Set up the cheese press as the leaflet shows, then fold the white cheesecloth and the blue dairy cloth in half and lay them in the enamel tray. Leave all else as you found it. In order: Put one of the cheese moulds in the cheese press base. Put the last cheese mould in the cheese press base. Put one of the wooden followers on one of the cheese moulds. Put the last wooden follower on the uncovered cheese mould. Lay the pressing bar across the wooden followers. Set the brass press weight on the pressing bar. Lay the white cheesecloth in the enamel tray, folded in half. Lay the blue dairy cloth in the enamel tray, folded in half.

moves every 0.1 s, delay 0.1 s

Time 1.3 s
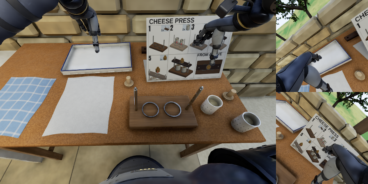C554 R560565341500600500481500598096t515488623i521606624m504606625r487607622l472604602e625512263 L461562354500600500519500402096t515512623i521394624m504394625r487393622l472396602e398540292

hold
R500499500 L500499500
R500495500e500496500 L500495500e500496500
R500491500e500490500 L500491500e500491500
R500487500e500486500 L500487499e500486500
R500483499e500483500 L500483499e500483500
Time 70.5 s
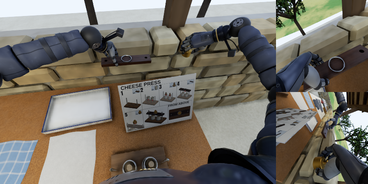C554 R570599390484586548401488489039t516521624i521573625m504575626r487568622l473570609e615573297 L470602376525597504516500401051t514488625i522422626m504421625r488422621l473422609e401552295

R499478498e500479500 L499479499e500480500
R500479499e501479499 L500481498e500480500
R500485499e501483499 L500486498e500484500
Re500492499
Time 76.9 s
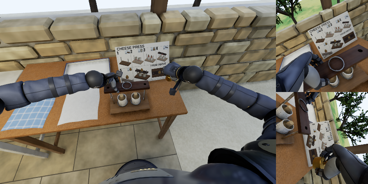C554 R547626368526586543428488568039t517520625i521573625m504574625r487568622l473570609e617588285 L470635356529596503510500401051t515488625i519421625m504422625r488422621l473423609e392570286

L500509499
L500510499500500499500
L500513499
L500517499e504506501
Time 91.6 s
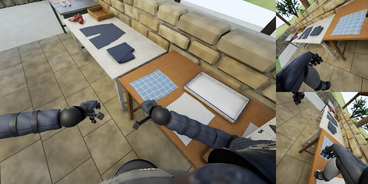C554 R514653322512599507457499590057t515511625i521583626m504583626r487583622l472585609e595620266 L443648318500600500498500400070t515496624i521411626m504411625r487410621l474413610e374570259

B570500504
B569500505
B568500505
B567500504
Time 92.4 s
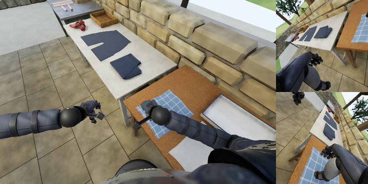C554 R514653321512599507457499590057t515511625i521583626m504583626r487583622l472585609e595620267 L443649318501600500498500400070t515496624i521411626m504411625r487410621l474413610e374570259

B545500503
B539500503
B532500502
B525500501
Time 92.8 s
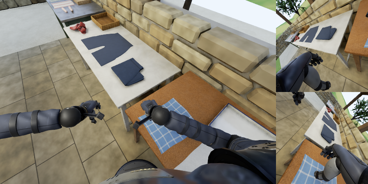C554 R514653321512599507457499590057t515511625i521583626m504583626r487583622l472585609e594620268 L443649318501600500498500400070t515496624i521411626m504411625r487410621l474413610e373570260

B517500501
B509500500
B503500498
B500500492
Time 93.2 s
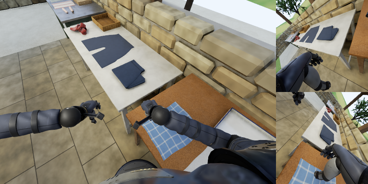C554 R514653321513599507457499590057t515511625i521583626m504583626r487583622l472585609e594620269 L443649318501600499498500400070t515496624i521411626m504411625r487410621l474413610e373570262

B500500483
B501500473
R501501502500501501500 B503500465
L502500502 B504500458
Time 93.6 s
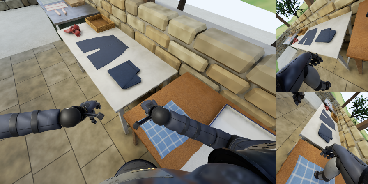C554 R514653322513599508457499590057t515511625i521583626m504583626r487583622l472585609e594620271 L443648318501600500498500400070t515496624i521411626m504411625r487410621l474413610e373570263

R501500500 B504500452
B503500446
B504500439
R501500499 B505500434
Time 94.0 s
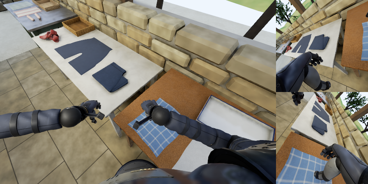C554 R514653322512599507458498591057t515511625i521583626m504583626r487583622l472585609e593620272 L443648318501600500498500400070t515496624i521411626m504411625r487410621l474413610e372570260

B505500429
B505500425
L501500501 B506500422
B506500421
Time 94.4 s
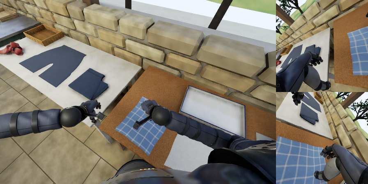C554 R514653322512599507458498591057t515511625i521583626m504583626r487583622l472585609e593620272 L443648318501600500498500400070t515496624i521411626m504411625r487410621l474413610e372570258

B506500420
B506500419
B506500420
B505500422
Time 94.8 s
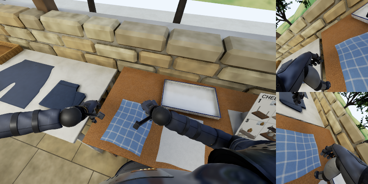C554 R514653322512599507458498591057t515511625i521583626m504583626r487583622l472585609e593620272 L443648318501600500498500400070t515496624i521411626m504411625r487410621l474413610e372570259

L500500499 B505500425
B505500428
B505500432
B505500438
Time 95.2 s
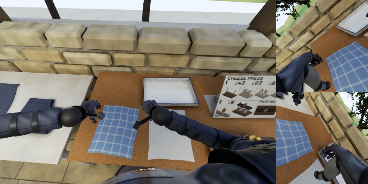C554 R514653322512599507458498591057t515511625i521583626m504583626r487583622l472585609e593620272 L443648318500600500498500400070t515496624i521411626m504411625r487410621l474413610e372570259

B505500445
B504500451
B503500458
B502500466
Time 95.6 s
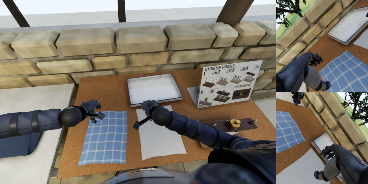C554 R514653322512599507458498591057t515511625i521583626m504583626r487583622l472585609e593620271 L443648318500600500498500400070t515496624i521411626m504411625r487410621l474413610e372570261

L499500499 B502500475
R499499500 L499500499 B501500483
R498500500 L498500499 B501500492
hold
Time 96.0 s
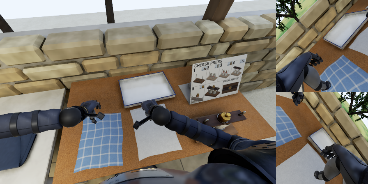C554 R514653322512599507458498591057t515511625i521583626m504583626r487583622l472585609e594620270 L443648318500600500498500400070t515496624i521411626m504411625r487410621l474413610e373570262

hold
hold
hold
hold
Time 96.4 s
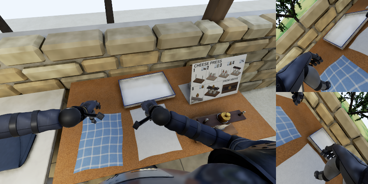C554 R514653322512599507458498591057t515511625i521583626m504583626r487583622l472585609e594620270 L443648318501600500498500400070t515496624i521411626m504411625r487410621l474413610e373570263

Li500499500m500502500
Lt500504501i499495501m500516495r500509499l499499500
Lt500510501i497489500m501537478r500528489l502518501
Lt500514499i495487498m502539460r502544467l506544486
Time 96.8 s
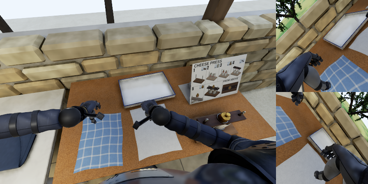C554 R514653322512599507458498591057t515511625i521583626m504583626r487583622l472585609e594620270 L443648318500600500498500400069t515499625i520407626m504423622r487417621l473413610e373570263

Lt500511498i496490498m502526458r503538454l506546463
Lm501509473r502518462l502525452
Lt500503499m500501490r501504481l500504468
Lm500500496l499497488
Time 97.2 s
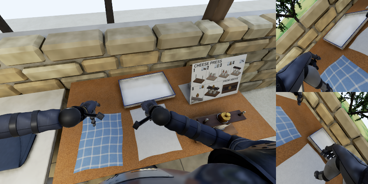C554 R514653322512599507458498591057t515511625i521583626m504583626r487583622l472585609e594620270 L443648318500600500498500400070t515511623i516395624m506457578r490460576l479463574e373570263

Lr500500498l501500496
Lr500500496l501500497
Rt500499500i500502500m500498499
Rt499494501i498508501m500488496r500493498l500498500
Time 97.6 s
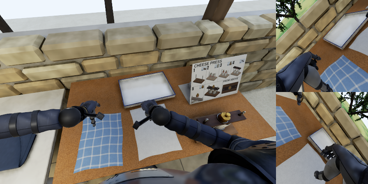C554 R514653322512599507458498591057t515511625i521583626m504583626r487583622l472585609e594620270 L443648318500600500498500400071t515512623i516396624m506456574r490460568l479461560e373570263

Rt499485500i496516500m501467476r501472486l503480498
Rt500481499i495518498m502464458r502462467l506459483
Rt500484497i496513497m502477457r503468455l505459462
Ri498507498r501485464l503478455
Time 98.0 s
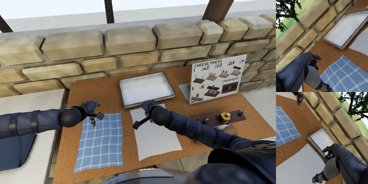C554 R514653322512599507458498591065t515494625i517601625m505546592r489547597l477551600e594620270 L443648318500600500498500400071t515512623i516396624m506456574r490460567l479461560e373570263

Rt500497499r501497482l500495471
Rm500500497r500500494l500500491
Rr500501495l501500496
hold
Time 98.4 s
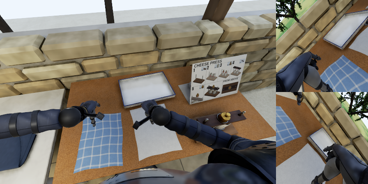C554 R514653322512599507458498591071t515488623i515606624m506543575r490540570l478538563e594620270 L443648318500600500498500400071t515512623i516396624m506456574r490460567l479461560e373570263

Rr500500498l501500498
Rr500500499l500500499
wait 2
Rt500509502i499492502 L509504498t500490501i500508501
R501501500i499488502 L518509496i500511501
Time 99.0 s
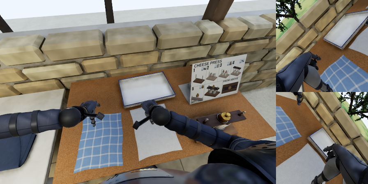C554 R514653322512599507458498591071t515489623i515605624m506543574r490540566l479539559e594620270 L443649318500600500498500400070t515512623i515397625m506456574r490460567l479461560e373570263

R509505499499500501500t500508501i500492501 L529515495t500492501i500504500
R518511499499500502500t500504500i500496500 L538519494500499500500t500494501e526524526
R529518498499500503500t500503500i500497500 L543521492t500496500i500501499
R538525497498500503500t500503500 L545522492t500486501i500513502m500500499r500500498l500500499
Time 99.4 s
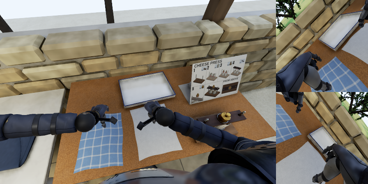C554 R519657321510599506458498591056t515498625i515594626m506543574r490540566l479539559e599618268 L457656316501600500499500400055t515500625i515404625m506456574r490460567l479461560e381578271

R542527497497500504500t500506501i500494501r500500499 L546522491500499500500t500499500i500503500m500500501r500500499l500501500e538531521
R542527496497500504500t500501500i500500499r501500500 L545522491m500500501l500500501e541529519
R542527497497500504500t500506500i500494500r500500499 L544523491r500500501l500500501e542528514
R540527497498500504500t500517500i501483500m501500497r500500497l501501498 L543523491500499500500e542528510
